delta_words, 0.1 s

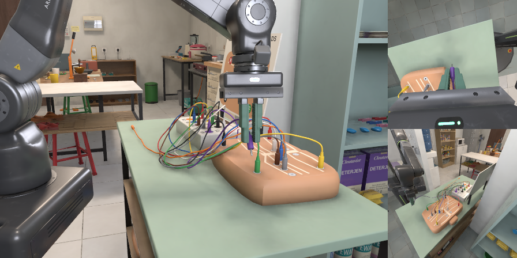R 109 178 599, 2 99 -16, -99 0 -13, 11. Camera 342, 0 26 96, 100 0 0

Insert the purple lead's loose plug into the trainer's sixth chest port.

R right 41 up 6 away 22 tipaway 17 cw 4 tipleft 2 close 10
